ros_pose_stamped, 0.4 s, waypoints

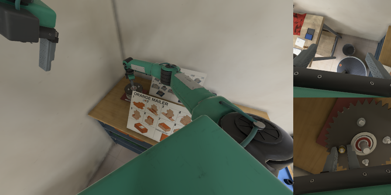R 795 -268 112, 0 -1 -100, -98 18 -1, 21. L 379 100 619, 10 59 -80, 64 -66 -40, 110. Base. Head -30 49. Camera 124 -40 714, 57 -33 -75, -50 -87 0
right_pose: {position: {x: 0.7951, y: -0.2678, z: 0.1122}, orientation: {x: 0.641, y: -0.767, z: 0.005, w: 0.001}}
right_gripper: {position: 0.0211}
left_pose: {position: {x: 0.3791, y: 0.0999, z: 0.6186}, orientation: {x: -0.897, y: -0.312, z: -0.149, w: 0.274}}
left_gripper: {position: 0.1100}
base: {forward: 0.0000, left: 0.0000, turn_left: 0.000}
head: {pan: -0.520, tilt: 0.851}

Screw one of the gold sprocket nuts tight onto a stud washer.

right_pose: {position: {x: 0.7952, y: -0.2685, z: 0.1124}, orientation: {x: 0.922, y: -0.387, z: 0.001, w: 0.002}}
right_gripper: {position: 0.0221}
left_pose: {position: {x: 0.3785, y: 0.0991, z: 0.6188}, orientation: {x: -0.897, y: -0.313, z: -0.151, w: 0.274}}
base: {forward: 0.0000, left: 0.0000, turn_left: 0.001}
head: {pan: -0.518, tilt: 0.851}
